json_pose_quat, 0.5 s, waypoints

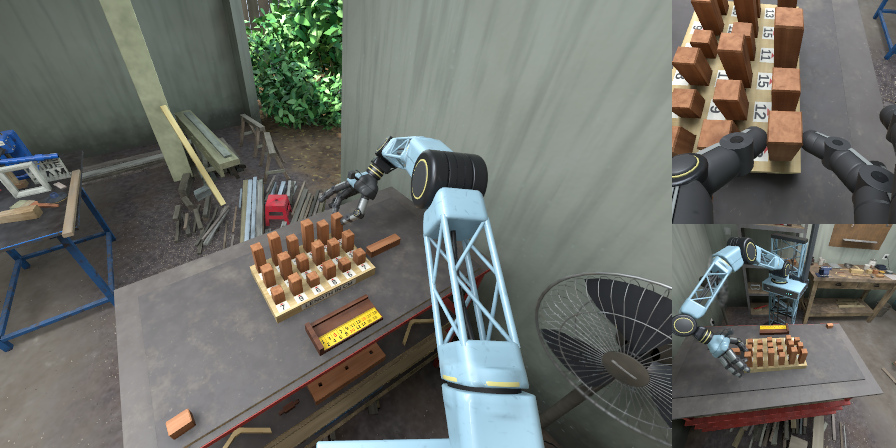R 859 169 148, -34 62 -71, 87 50 2, 30, tips 0 -27 175, 30 95 176, 0 26 178, -30 94 176. Base. Camera 25 202 823, 76 -1 -65, -2 -100 0
{"arm": {"position": [0.859, 0.169, 0.148], "rotation": [0.324, -0.458, -0.803, -0.199], "gripper": 0.030, "thumb": [0.000, -0.027, 0.175], "index": [0.030, 0.095, 0.176], "middle": [0.000, 0.026, 0.178], "ring": [-0.030, 0.094, 0.176]}, "base": [0.000, 0.000, 0.000]}

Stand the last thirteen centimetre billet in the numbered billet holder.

{"arm": {"position": [0.858, 0.168, 0.177], "gripper": 0.052, "thumb": [0.000, -0.040, 0.175], "index": [0.030, 0.113, 0.167], "middle": [0.000, 0.036, 0.178], "ring": [-0.030, 0.112, 0.167]}, "base": [0.000, 0.000, 0.001]}
